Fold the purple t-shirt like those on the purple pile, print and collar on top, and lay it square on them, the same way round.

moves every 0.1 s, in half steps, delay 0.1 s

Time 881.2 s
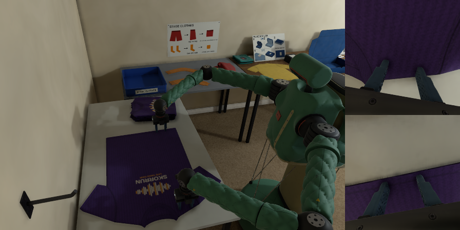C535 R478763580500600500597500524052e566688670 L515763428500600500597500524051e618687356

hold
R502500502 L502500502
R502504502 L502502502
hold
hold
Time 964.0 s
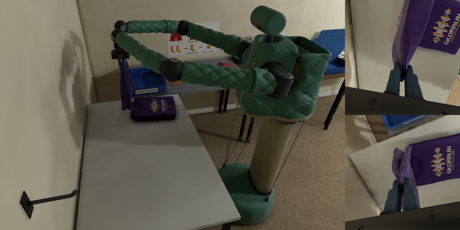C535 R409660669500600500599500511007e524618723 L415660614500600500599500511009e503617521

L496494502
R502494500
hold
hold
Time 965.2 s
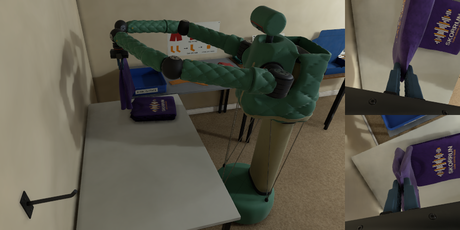C535 R409660670499600500600501508007e525618724 L413659616500600500600500509009e503616524

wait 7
Re479516477
Re477536477
Re475556477
Re473562475
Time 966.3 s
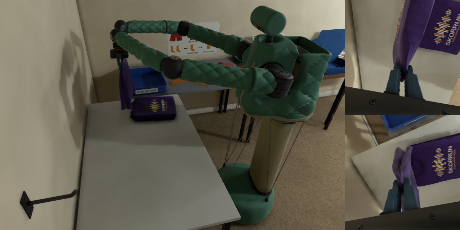C535 R409660670499600500600501508007e524621724 L413659616500600500600500509009e503615524

Re475562473 L502496498
R504496496e473564469
Re473560465
Re475554463
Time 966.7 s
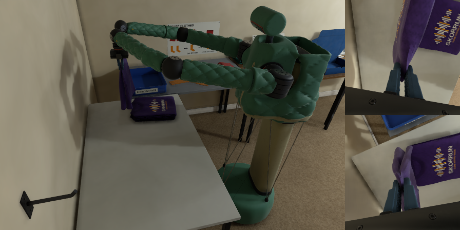C535 R409660670499600500600501508007e522632723 L413660616500600500600500509009e503616525

Re475562459
Re469582453
Re468592449
Re462618439 L504498498
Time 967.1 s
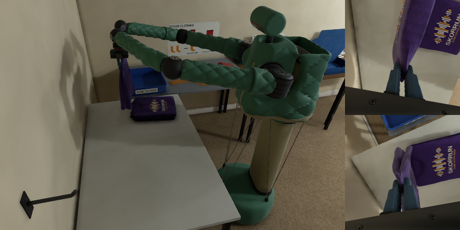C535 R409660670500600500600500508007e522634722 L413660616500600500600500509009e503616525

R504512498 L504504498
R506512500 L506508498500502502500
R510510500502500504500e500500500 L512510498500502504500
R516512498e506500506 L516512498500500506500
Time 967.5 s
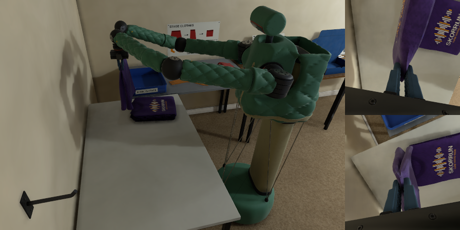C535 R409661670500600499600500508007e519650718 L413661616500600500600500509009e503616524

R516514498500502506500e506506506 L516516496500500506500
R516522498498502506500 L516522498500500506500
R516526498498500506500 L516526498500502506500
R518530499500500506500 L520532501500502506500
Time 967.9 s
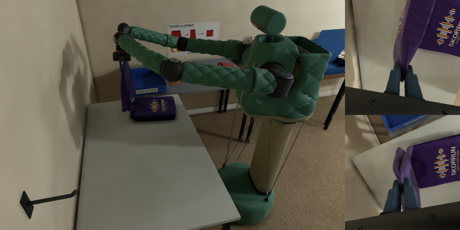C535 R411664671496600500600504508007e523651723 L415664616496600499600504509009e503617520

R524530499500500508500 L524530499500502508500
R528530499498500510500 L528530499500500508500
R532528501498500510500 L532530501500500508500
R536532501500502510500 L536532501500500510500
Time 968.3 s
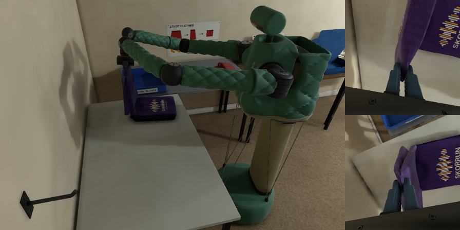C535 R416672671490599499599510509007e528655729 L420672616490599499599510508009e503620514

R538534501500502510500 L538534501500502510500e498522492
R540536499498500510500 L540536501500502510500e498520494
R542536501498500510500 L542536499500500510500e498518494
R546538501500500510500 L546538501500500512500
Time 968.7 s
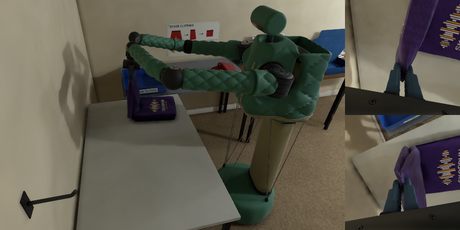C535 R423680671483598499598517508007e536661736 L427680617483599499598517508009e503622508

R548536501500500510500 L550536502500502512500
R552538502498500512500 L552538502500502512500
R554538502498502512500 L552538502500500510500
R556540504498500512500 L556542504498500512500
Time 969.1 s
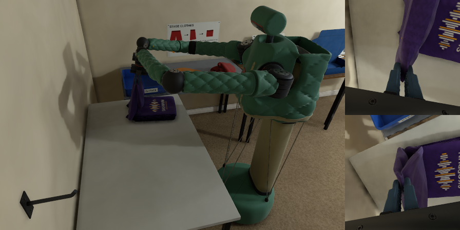C535 R432689672475597498596525508007e546665745 L437688618475597498596525508009e503625503

R552538504500500512500 L554540504500500512500e498518502
R554540504500500512500 L554542502500500512500
R556542502498500512500 L554540500500500512500
R556542500498500512500 L556542502498500514500
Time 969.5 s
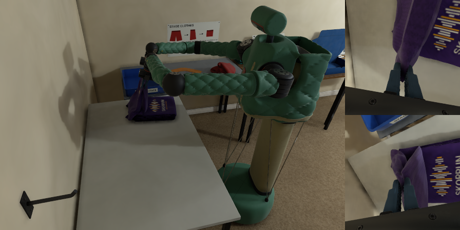C535 R443698673467594498594533508007e558668753 L448698619467594497594533508009e504627500

R554542502500500514500 L556544504498500514500
R554544502500500514500 L554544504498500514500
R552544504498500512500 L550544504500500512500e498522512
R550544502498500512500e547506521 L550544504500500512500
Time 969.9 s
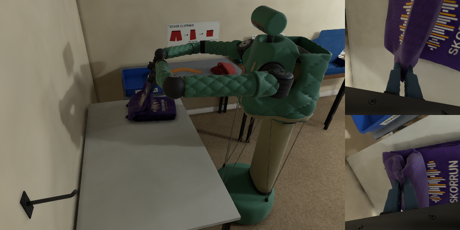C535 R454707674458591497590542508007e571669760 L459707619458591496590542508009e504630499

R548544501498500514500e547500519 L550544502498500514500
R548538503500500514500e547494519 L548540501498500514500
R550546502500500514500e543502517 L550548502500502514500
R548540501500500514497 L548540501500502514500
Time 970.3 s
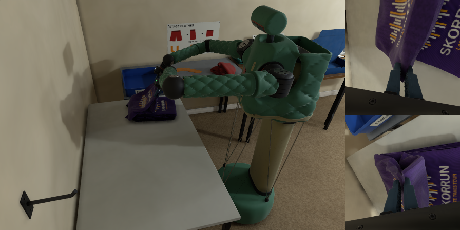C535 R463716675451587495587549507007e582668765 L467716620451587495587549508009e503632502

R546540501498500512500 L546538501500500512500
R544540501498500512500 L546540501498500512500
R544538501500500512500 L544538501498500512500
R544536501500500510500 L542536501500500512500
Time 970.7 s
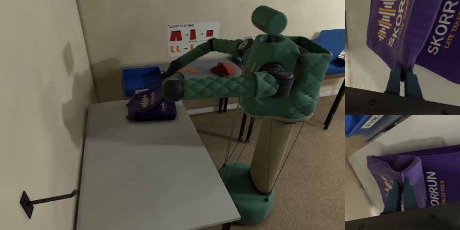C535 R473725675443582495582557507007e592666769 L477725621443582495582557507009e503638505

R542532501500500510500 L540534501500500510500
R540532501500500510500 L540532501500500510500
R538528501500500510500 L536528501500500510500
R534526503500500508500 L534526501500500508500
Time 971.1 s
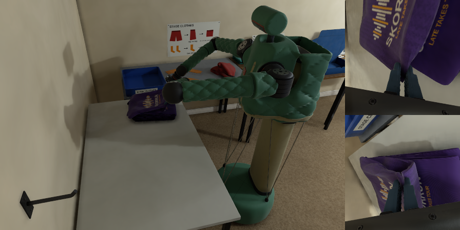C535 R482734676437577494577564507007e599665772 L486734622437577495577564506008e502644509

R532524499498500508500 L534526501498500508500
R530524499500500508500 L532524501498500508500
R528520501500500506500 L528520501500500506500
R526516501500500506500 L524518501500500506500
